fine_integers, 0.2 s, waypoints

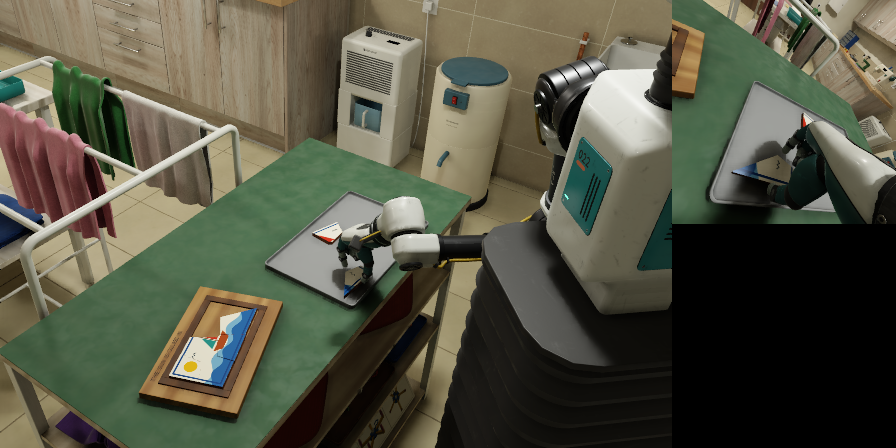R 297 -351 31, 0 0 -100, 52 -85 0, 30, tips 15 15 125, 15 78 125, 7 43 74, -10 40 66, -22 39 59. Base. Camera 521 627 909, -14 -78 -60, -99 15 4
29702,-35067,3056,30237,8512,72,3046,1472,1533,12453,1528,7837,12520,666,4320,7358,-985,4030,6628,-2166,3903,5944,0,0,0

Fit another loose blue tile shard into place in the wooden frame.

29693,-35130,2495,30213,8505,-64,3074,1445,1527,12465,1530,7888,12527,668,4306,7279,-1063,4037,6585,-2168,3963,5864,-4,5,1
